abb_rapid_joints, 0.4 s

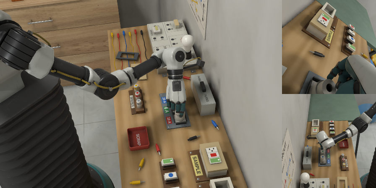R joints 35 14 52 -18 -111 125, 444 -447 61, 0 0 -100, -75 -67 0, 26, tips 15 19 124, 15 75 125, 6 43 74, -10 40 66, -21 39 60. Torso joints 423. Base. Camera -320 -1013 1093, 50 51 -70, 66 -74 -7
MoveAbsJ [35.1,13.9,52.2,-18.3,-110.7,124.8], vmax, fine, tool0;
g_MoveTo 25.7;
Set_thumb [15.0,18.6,123.9];
Set_index [15.4,75.4,125.3];
Set_middle [6.2,43.4,74.2];
Set_ring [-9.9,40.2,66.0];
Set_little [-21.1,39.3,59.6];
Set_torso [422.6];
Set_base [0.0,0.0,0.0];

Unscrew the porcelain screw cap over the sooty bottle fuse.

MoveAbsJ [37.1,14.2,48.9,-16.5,-111.6,129.1], vmax, fine, tool0;
g_MoveTo 26.8;
Set_thumb [15.1,18.0,123.9];
Set_index [15.3,75.8,125.2];
Set_middle [5.9,43.5,74.5];
Set_ring [-10.0,40.5,66.0];
Set_little [-21.4,38.9,59.0];
Set_base [0.0,0.1,0.0];
